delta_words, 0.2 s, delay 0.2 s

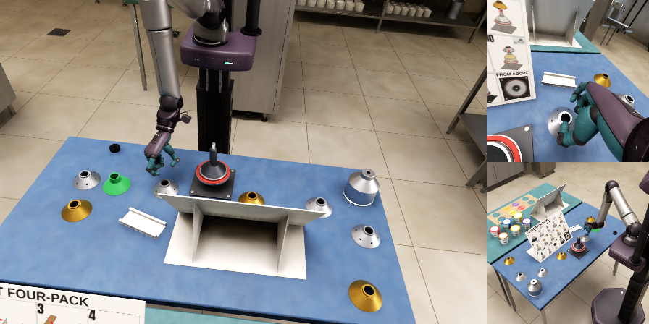R -206 805 790, 28 93 -25, -67 0 -74, 29, tips 16 17 107, 16 77 107, 7 44 74, -10 40 66, -22 39 60. Base. Camera 893, 5 68 73, 100 -7 0

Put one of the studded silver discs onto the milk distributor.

R left 9 down 34 near 1 cw 1t500500500m500500500r500500500l500500499 B500500500
